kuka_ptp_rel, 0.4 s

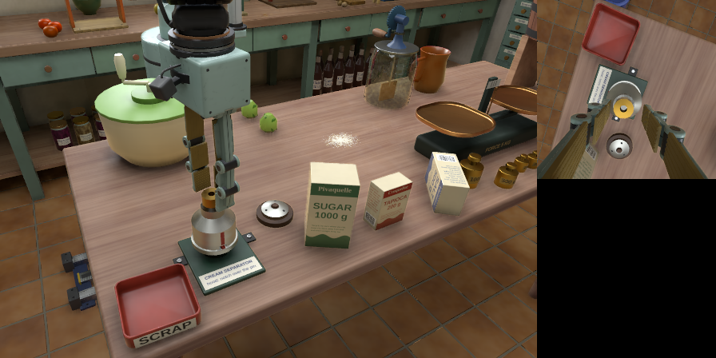R joints 16 46 84 0 50 -118, 883 -245 145, 0 0 -100, -98 -21 0, 60. Torso joints 149. Camera 1420 -435 555, -72 40 -57, 48 88 2

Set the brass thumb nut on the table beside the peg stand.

PTP_REL {A1 0.17, A2 0.40, A3 -1.04, A4 -0.06, A5 0.56, A6 34.42}
